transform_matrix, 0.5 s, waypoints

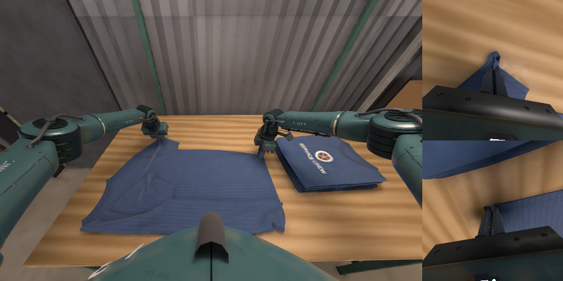R 564 -233 815, 0 0 -100, -100 -1 0, 5. L 680 266 818, 34 0 -94, 1 -100 0, 5. Base. Head 0 43. Camera 112 0 1329, 73 0 -68, 0 -100 0
right matrix: 0.012 -1.000 0.004 0.564 -1.000 -0.012 0.005 -0.233 -0.005 -0.004 -1.000 0.815; gripper: 0.005
left matrix: 0.941 0.013 0.339 0.680 0.013 -1.000 0.003 0.266 0.340 0.001 -0.941 0.818; gripper: 0.005
base: 0.000 0.000 0.000
head: 0.001 0.749

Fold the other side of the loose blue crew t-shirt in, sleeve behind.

right matrix: 0.011 -1.000 0.001 0.560 -1.000 -0.011 0.002 -0.234 -0.002 -0.001 -1.000 0.831; gripper: 0.006
left matrix: 0.940 0.014 0.340 0.669 0.014 -1.000 0.004 0.266 0.340 0.001 -0.940 0.865; gripper: 0.006
